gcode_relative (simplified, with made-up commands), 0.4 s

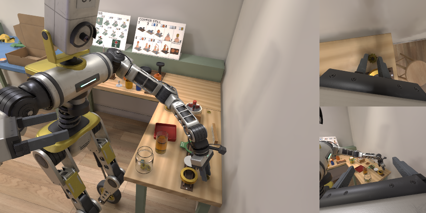R 258 -247 415, 44 89 -7, 88 -42 23, 110. L 606 116 41, 39 -6 -92, -14 -99 0, 27. Base. Camera 616 -461 735, -34 75 -57, 88 46 9

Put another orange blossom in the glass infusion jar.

T2 G91 G1 X-65.7 Y-15.9 Z53.3 A0.7 B2.0 C-7.4 S25.8
